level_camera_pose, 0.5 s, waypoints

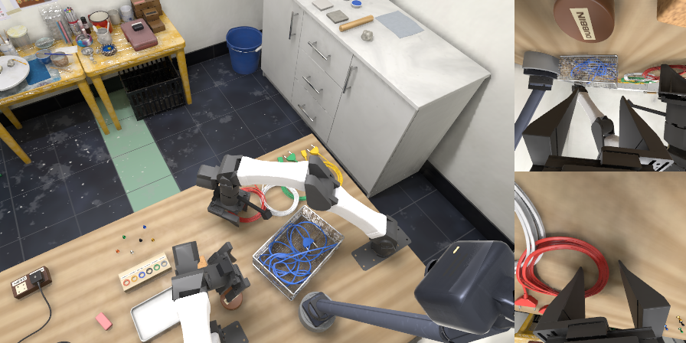R -30 1025 519, -6 100 -1, -38 -3 -92, 60. L -30 936 302, 73 53 43, -46 -8 88, 71. Camera 1039, 2 83 56, 100 -2 0
R493756380494600499462497408060 L492734325573553543454492588071

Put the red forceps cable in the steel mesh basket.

R493757381495600502462500408001
